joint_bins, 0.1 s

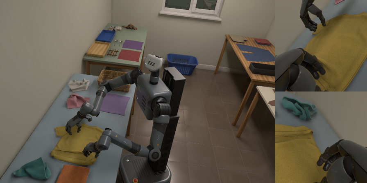R joints 52 34 -60 98 28 -75 65, 630 -19 876, 1 -1 -100, 100 10 1, 37, tips 17 20 124, 26 73 125, 6 73 124, -15 74 121. L joints 12 28 -5 115 51 -87 -24, 538 215 868, 0 -1 -100, -64 77 -1, 36, tips 17 -20 124, 26 -73 125, 6 -73 125, -15 -74 121. Torso joints 623. Base. Camera 692 1213 2098, -33 -75 -57, -94 34 9

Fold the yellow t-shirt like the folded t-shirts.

118 135 129 145 120 117 140 98 128 128 128 128 128 128 128 128 128 128 128 128 127 127 127 128 124 130 133 97 128 128 128 128 128 128 128 128 128 128 128 128 128 128 128 128
